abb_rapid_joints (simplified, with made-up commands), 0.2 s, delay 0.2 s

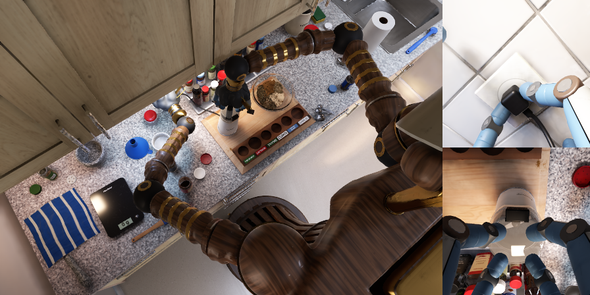R joints 36 79 -92 114 78 -92 35, 584 -66 228, 1 0 -100, 72 69 1, 43, tips 0 -31 179, 30 1 179, -1 31 179, -30 0 179. L joints 29 60 -113 74 -47 -62 -145, 940 108 164, 100 -3 6, -3 -100 1, 18, tips 0 19 177, 116 0 177, 2 -19 177, -116 0 177. Torso joints 522. Base. Camera 172 336 1333, 25 -23 -94, -60 -80 3
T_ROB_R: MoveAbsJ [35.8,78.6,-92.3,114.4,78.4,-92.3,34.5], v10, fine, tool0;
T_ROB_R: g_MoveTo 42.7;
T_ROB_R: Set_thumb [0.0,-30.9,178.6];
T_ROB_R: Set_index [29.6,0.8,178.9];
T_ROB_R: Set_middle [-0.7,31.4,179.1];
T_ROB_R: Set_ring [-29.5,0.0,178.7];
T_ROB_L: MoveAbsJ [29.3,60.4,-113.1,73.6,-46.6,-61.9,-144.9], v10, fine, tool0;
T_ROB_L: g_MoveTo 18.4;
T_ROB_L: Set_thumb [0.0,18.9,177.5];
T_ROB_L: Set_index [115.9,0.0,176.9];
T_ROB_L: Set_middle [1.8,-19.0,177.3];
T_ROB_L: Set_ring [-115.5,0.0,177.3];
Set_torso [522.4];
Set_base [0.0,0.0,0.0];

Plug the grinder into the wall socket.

T_ROB_R: MoveAbsJ [35.6,78.2,-93.0,113.7,78.0,-92.0,34.2], v20, fine, tool0;
T_ROB_R: g_MoveTo 40.8;
T_ROB_R: Set_thumb [0.0,-31.9,180.6];
T_ROB_R: Set_index [30.4,2.0,179.1];
T_ROB_R: Set_middle [0.3,28.3,179.1];
T_ROB_R: Set_ring [-29.4,-0.5,178.6];
T_ROB_L: MoveAbsJ [27.5,61.0,-112.0,70.1,-45.7,-59.7,-143.9], v80, fine, tool0;
T_ROB_L: g_MoveTo 3.7;
T_ROB_L: Set_thumb [0.0,-10.2,157.9];
T_ROB_L: Set_index [115.9,0.0,177.0];
T_ROB_L: Set_middle [0.5,22.4,146.0];
Set_base [0.1,0.0,0.0];
